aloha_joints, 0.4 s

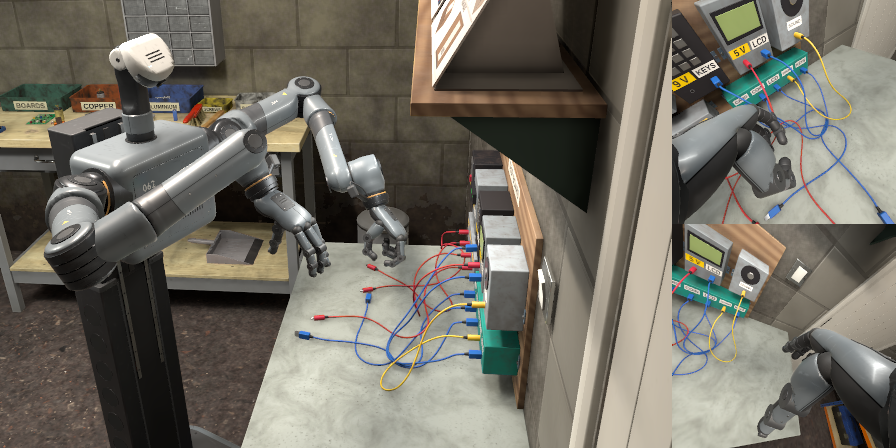R joints 80 58 -49 113 -113 95 -114, 502 -50 341, 0 0 -100, 100 0 0, 96, tips 17 -13 122, 29 106 123, 6 107 125, -18 107 121. L joints 36 100 -51 131 72 -43 72, 505 269 167, -14 -37 -92, -96 -17 22, 9, tips 17 -29 107, 26 -64 109, 6 -44 75, -13 -40 67. Torso joints 706. Base. Camera 1227 -996 1002, -50 74 -45, 84 54 -3
[0.633, 1.742, -0.897, 2.292, 1.257, -0.753, 1.263, 0.09, 0.017, -0.029, 0.107, 0.026, -0.064, 0.109, 0.006, -0.044, 0.075, -0.013, -0.040, 0.067, 1.390, 1.020, -0.850, 1.967, -1.972, 1.658, -1.993, 1.00, 0.017, -0.013, 0.122, 0.029, 0.106, 0.123, 0.006, 0.107, 0.125, -0.018, 0.107, 0.121, 0.706, 0.000, 0.000, 0.000]

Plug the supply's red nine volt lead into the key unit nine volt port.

[0.505, 1.699, -0.997, 2.375, 1.162, -0.539, 0.729, 0.09, 0.017, -0.028, 0.108, 0.025, -0.064, 0.109, 0.006, -0.043, 0.074, -0.013, -0.041, 0.066, 1.390, 1.021, -0.849, 1.968, -1.972, 1.658, -1.992, 1.00, 0.017, -0.013, 0.122, 0.029, 0.106, 0.124, 0.006, 0.107, 0.125, -0.018, 0.107, 0.121, 0.706, 0.000, 0.000, -0.001]
